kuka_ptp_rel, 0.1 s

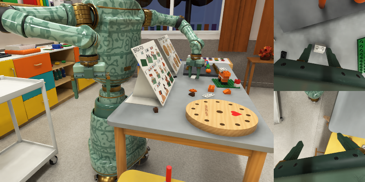R joints 111 91 -118 132 -129 92 -123, 334 -388 852, -1 0 -100, 68 74 0, 110. L joints 89 75 -110 110 -125 73 106, 401 401 758, -1 0 -100, 100 -4 -1, 47. Torso joints 262. Base. Camera 896 -775 1110, -61 71 -35, 76 65 -1

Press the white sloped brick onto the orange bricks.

; hold
